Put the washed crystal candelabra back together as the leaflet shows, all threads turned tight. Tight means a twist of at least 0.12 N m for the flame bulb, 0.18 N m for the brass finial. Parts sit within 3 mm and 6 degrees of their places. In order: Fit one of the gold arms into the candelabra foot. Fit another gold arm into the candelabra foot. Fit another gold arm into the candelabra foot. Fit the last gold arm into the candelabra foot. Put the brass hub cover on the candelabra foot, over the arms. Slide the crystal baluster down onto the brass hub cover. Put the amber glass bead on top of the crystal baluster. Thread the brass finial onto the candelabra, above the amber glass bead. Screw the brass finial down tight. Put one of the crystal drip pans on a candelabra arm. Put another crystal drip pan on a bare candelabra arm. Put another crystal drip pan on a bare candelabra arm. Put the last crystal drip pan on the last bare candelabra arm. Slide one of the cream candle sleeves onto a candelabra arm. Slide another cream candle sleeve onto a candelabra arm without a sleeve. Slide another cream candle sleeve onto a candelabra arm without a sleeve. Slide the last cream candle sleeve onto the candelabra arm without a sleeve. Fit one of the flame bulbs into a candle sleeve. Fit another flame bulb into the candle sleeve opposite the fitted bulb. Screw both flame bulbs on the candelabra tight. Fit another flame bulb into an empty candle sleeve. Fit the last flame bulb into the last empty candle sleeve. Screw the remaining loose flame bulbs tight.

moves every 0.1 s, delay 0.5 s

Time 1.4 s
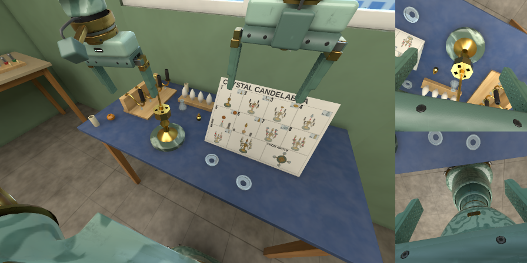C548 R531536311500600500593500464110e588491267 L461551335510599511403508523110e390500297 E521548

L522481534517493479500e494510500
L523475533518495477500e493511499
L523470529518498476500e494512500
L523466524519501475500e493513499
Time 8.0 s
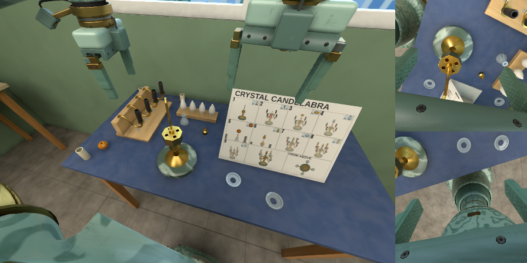C548 R531536312500600500593500464110e591491267 L452549341500600500504500600110e394510302 E521548

B513544475
B510537479
B508530483
B506522488
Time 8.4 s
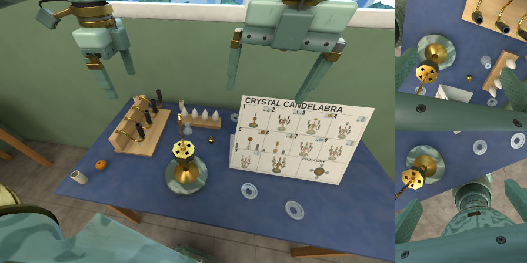C548 R531536312500600500593500464110e591491266 L452549341500600500504500600110e394510302 E521548

B504513493
hold
hold
hold
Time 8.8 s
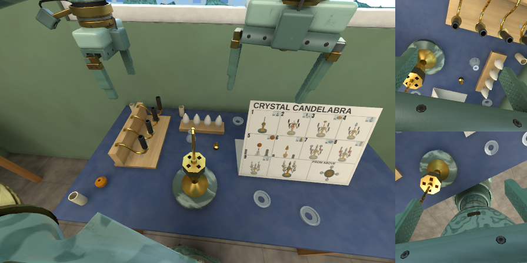C548 R531536312500600500593500464110e589491267 L452549341500600500504500600110e393510303 E521548

hold
hold
hold
hold
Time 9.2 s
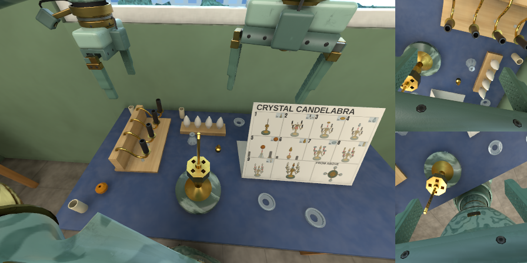C548 R531536312500600500593500464110e588491267 L452549341500600500504500600110e392510305 E521548

hold
hold
R509504496500501500500 L497506507500500500460
R520509492 L494514515500500500460
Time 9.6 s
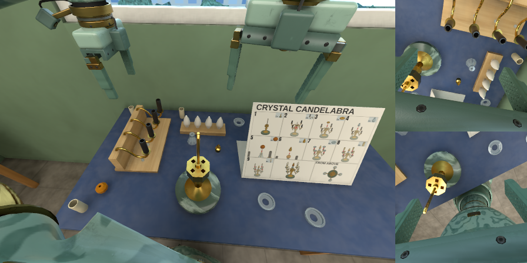C548 R531536312500600500593500464110e588491267 L452549341500600500504500600110e392510305 E521548

R533514487500502500500 L492524525500500500460
R542518483500503500500 L489531533500500501463
R546520481500504500500 L487535537
R548521481500504500500 L486535537
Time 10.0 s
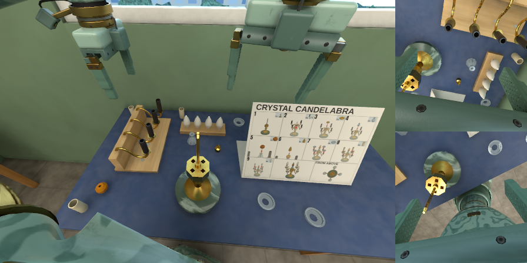C548 R531536311500600500593500464110e588491267 L452549341500600500504500600110e392510305 E521548

R548521481499504500500 L486535538
R548520481499504499500 L486535538
R548520481499503499500 L487536538502500501500
R547521481500503499500 L487536538
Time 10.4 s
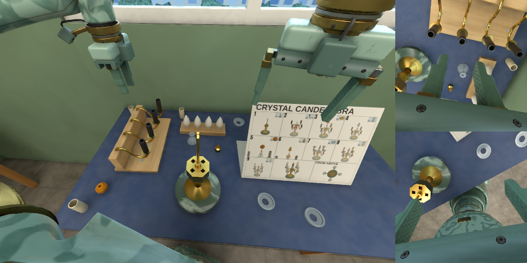C548 R546543306499600500592501461110e601495262 L447560353499600499505501600035e392514307 E521548

R548521481500504500500 L486536538
R548521480500504500500 L486536538
R547521481499504499500 L487536537
R548521481499503499500 L488536534
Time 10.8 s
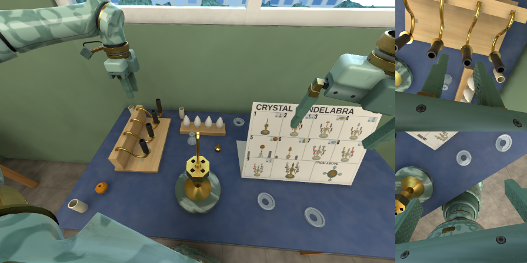C548 R566551298499600500590501456110e617502249 L441575368499600499505501600035e396519312 E521548

R548521481500503499500 L492531523501500501500
R546520481500504499500 L497523511
R537515485 L499513504
R527511489500502499500 L499506502
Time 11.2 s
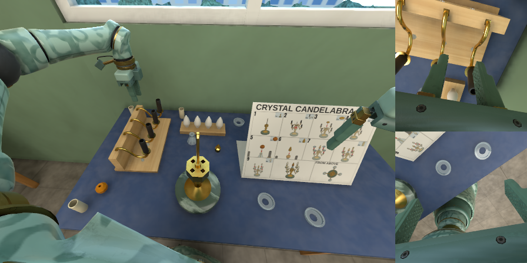C548 R586560290499600501587501451110e628510233 L435591384498600499505501600035e404525319 E521548

R514506495
R505502498 L500500500
hold
hold
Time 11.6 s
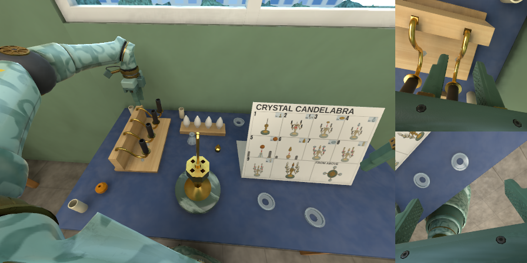C548 R605569283499600500585501447110e634518217 L432602392497600499505501600035e413532325 E521548

hold
hold
L498505500
L496512500
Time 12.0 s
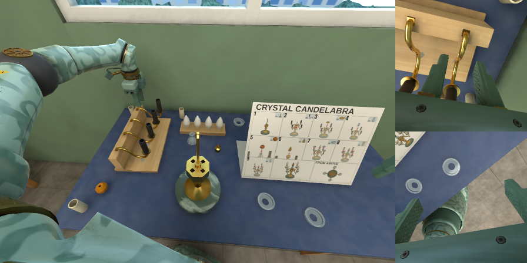C548 R611571281500600500584500446110e635521212 L432603393496600500505500600035e414533325 E521548

L496517500
L498519500
L500518499
L500515499
L500508500
L500502500500500500465
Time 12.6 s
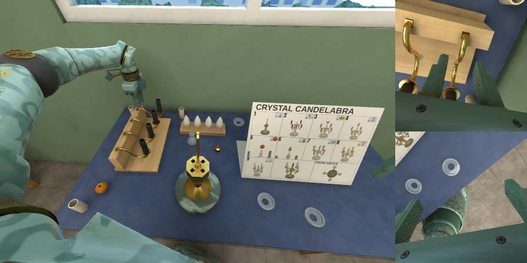C548 R611571281500600500584500446110e635521212 L431606393496600500505500600035e414535325 E521548

hold
hold
hold
L499498499
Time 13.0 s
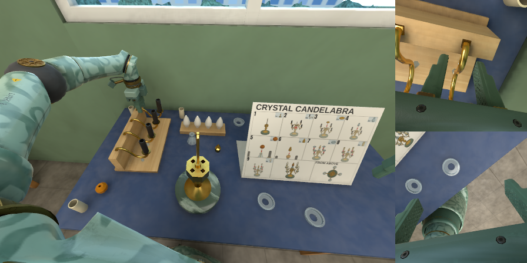C548 R611571281500600500584500446110e635521212 L431613393496600500505500600035e415539326 E521548

L499489499
L501478499501501500500
L507472499501508501500
L516474498500518500500e503482501
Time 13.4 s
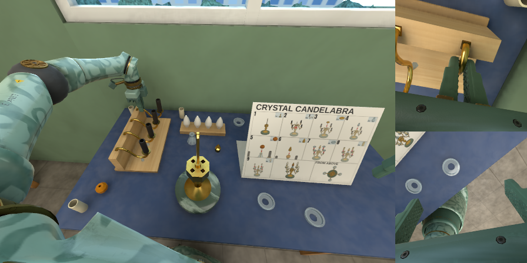C548 R611571281500600500584500446110e635521212 L431614393496600500505500600008e415539326 E521548

L528481498500530500500
L536488497500539500500
L540491496500544500500
L540491496500544499500
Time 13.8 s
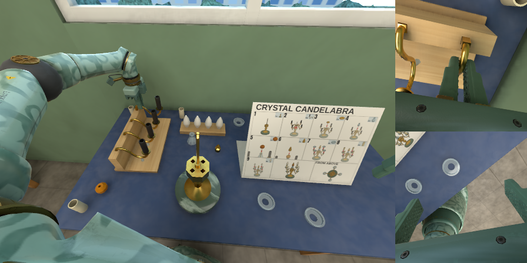C548 R611571281500600500584500446110e635521212 L431608393496600501506499600008e414537325 E521548

L537491495500544499500
L534492494500544499500
L531492493500544499500
L529492491500544500500
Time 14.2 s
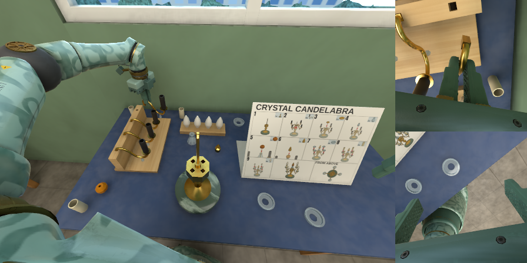C548 R611571281500600500584500446110e635521212 L443601392496600502551500586008e416531326 E521548

L527491487500543500500
L527491483500545499500
L526491481500544499500
L526491478500544500500
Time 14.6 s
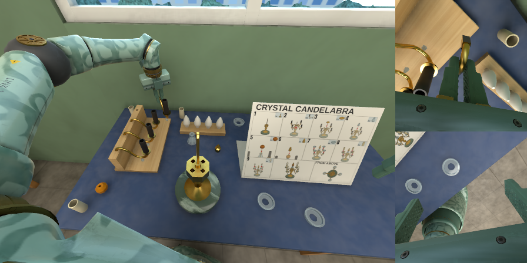C548 R611571281500600500584500446110e635521212 L459598390499600503593500538008e422529328 E521548

L524490475499543500500
L524489472499544500500
L523489469500545500500
L522489466500545501500
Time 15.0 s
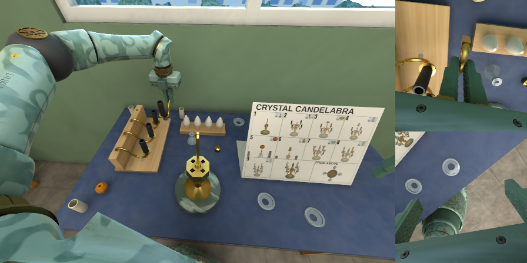C548 R611571281500600500584500446110e635521212 L470595385501600503597500474008e425526328 E521548

L520488463500544501500
Re500500500 L520488461499544500500e502485497
L518489460499544500500
L516489460500544501500
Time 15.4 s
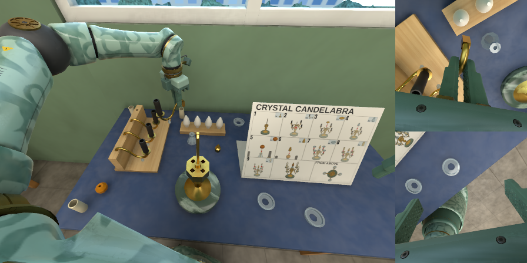C548 R611571281500600500584500446110e635521212 L481591374502600502562500422008e426522328 E521548

L516489461500544501500
L516489462499544501500
L515489463499544501500
L514489463500545500500
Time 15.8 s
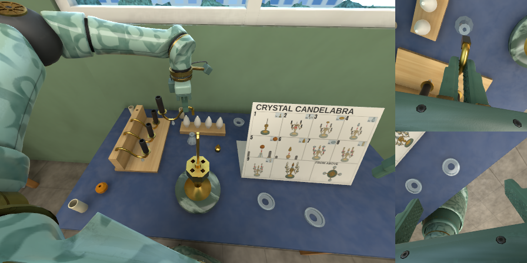C548 R611572281500600500584500446110e635521212 L490587359502600501502501400008e426517327 E521548

L515490463500544500500
L515490463500544500500
L515490464500544500500
L514490465500543500500
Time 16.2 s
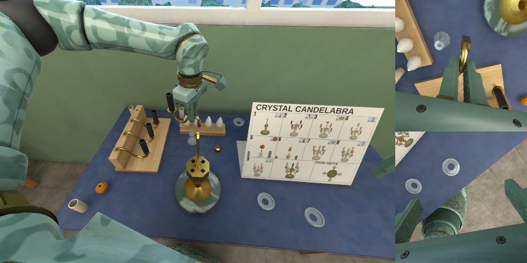C548 R611572281500600500584500446110e635521212 L497582343501600499442500419008e428512326 E521548

L514493465500544500500
L513497469500544500500
L510506476501544500500e518496499
L507514483501542500500e515499500
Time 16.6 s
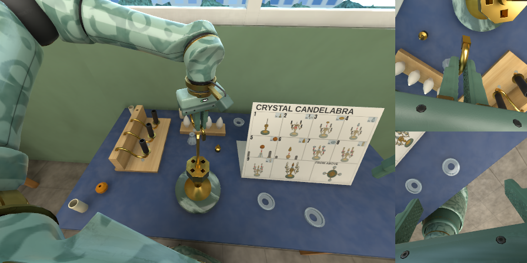C548 R611572281500600500584500446110e635521212 L504578328501600500404501470008e432508325 E521548

L503517490500533500500
L501514496500523500500
L500509499500512499500
L500504499500506499500
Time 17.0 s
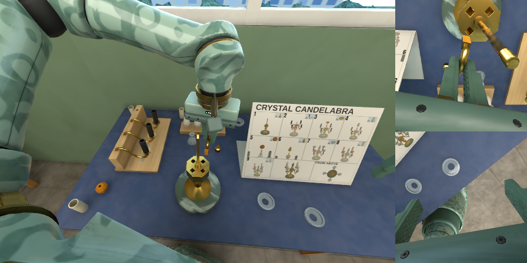C548 R611572281500600500584500446110e635521213 L510576315500600500406500534008e439504325 E521548

L500501499
hold
hold
hold
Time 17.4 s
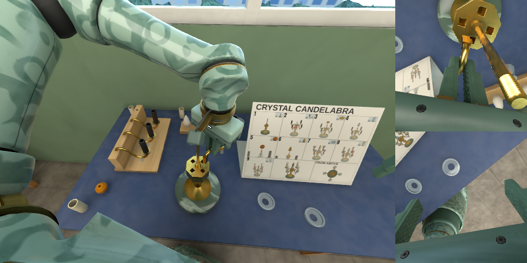C548 R611571281500600500584500446110e635521212 L511582311500600500429500571008e444505325 E521548

hold
L498500503501501500500
L496501506
L496502506
L497503504
L499502501
hold
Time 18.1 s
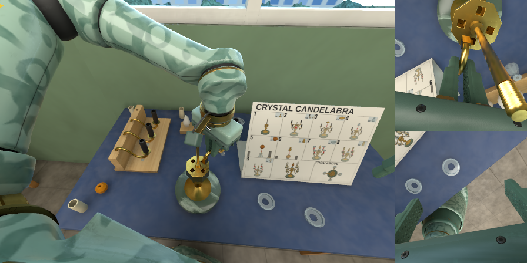C548 R611571281500600500584500446110e635521212 L511583311501600500431501573008e444506326 E521548

hold
hold
L500500500
hold
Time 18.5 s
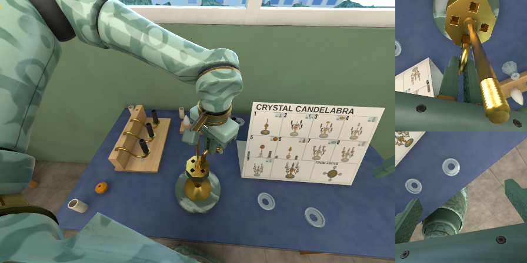C548 R611571281500600500584500446110e635521212 L510584313500600500432500573008e443506326 E521548

L500502500
L500503500
L500504500
L500504500
hold
L499501499
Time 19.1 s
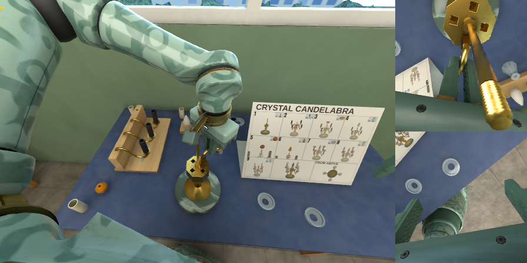C548 R611571281500600500584500446110e635521212 L510585313500600500432500573008e443506326 E521548

hold
hold
L500506499
L500513499
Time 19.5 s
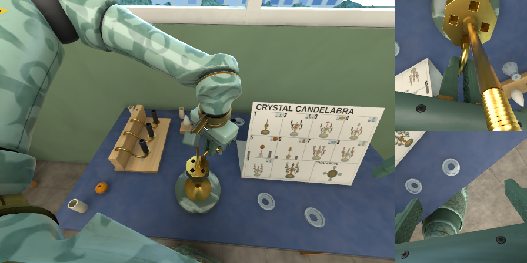C548 R611571281500600500584500446110e635521212 L510586313500600501432500573008e443507326 E521548

L500514499
L500511499
L500506499
L500502499500500500514
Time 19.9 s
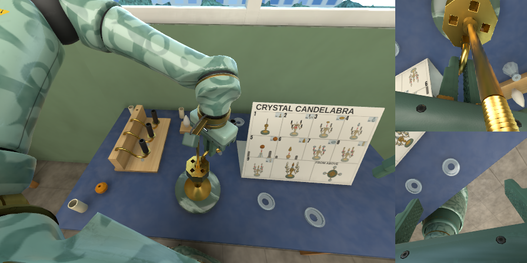C548 R611571281500600500584500446110e635521212 L510587313501600501432500573008e443508326 E521548

hold
hold
hold
hold
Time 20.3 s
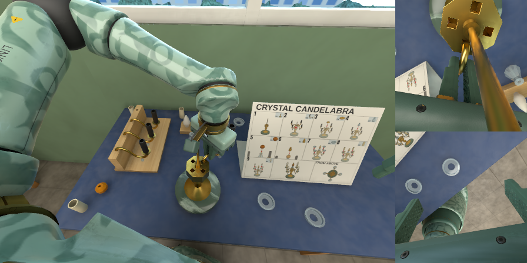C548 R611571281500600500584500446110e635521212 L510592313500600501432500573008e444510327 E521548

hold
L499498500
L499488500
L499479500500498500513
